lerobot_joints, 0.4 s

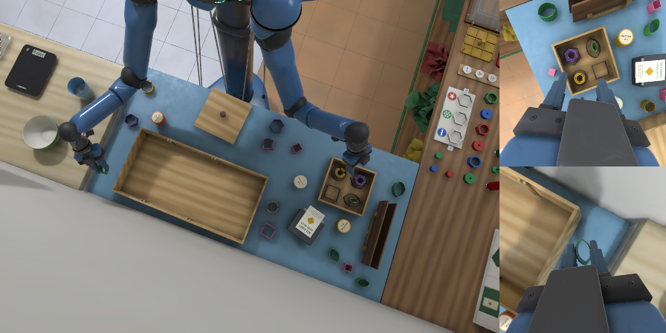R joints 18 28 81 24 -91 -52, 658 -311 117, 40 30 -87, 61 -79 0, 27. L joints 64 21 118 1 -113 -4, 305 664 239, 22 40 -89, 86 -50 -1, 55. Torso joints 731. Base. Camera 610 335 1371, -14 -5 -99, -35 94 0
{"right_j1.pos": 18.4, "right_j2.pos": 28.1, "right_j3.pos": 80.8, "right_j4.pos": 24.4, "right_j5.pos": -90.8, "right_j6.pos": -52.0, "right_grip.pos": 29, "left_j1.pos": 63.9, "left_j2.pos": 21.3, "left_j3.pos": 118.3, "left_j4.pos": 1.2, "left_j5.pos": -112.7, "left_j6.pos": -3.6, "left_grip.pos": 59, "t1.pos": 731.0, "forward.pos": 0.0, "left.pos": 0.0, "turn_left.pos": 0.0}

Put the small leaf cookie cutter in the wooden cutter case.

{"right_j1.pos": 18.1, "right_j2.pos": 27.9, "right_j3.pos": 81.3, "right_j4.pos": 24.2, "right_j5.pos": -91.0, "right_j6.pos": -51.7, "right_grip.pos": 0, "left_j1.pos": 64.1, "left_j2.pos": 21.5, "left_j3.pos": 117.6, "left_j4.pos": 1.4, "left_j5.pos": -112.3, "left_j6.pos": -3.7, "left_grip.pos": 59, "t1.pos": 731.0, "forward.pos": -4.0, "left.pos": 23.4, "turn_left.pos": 1.0}
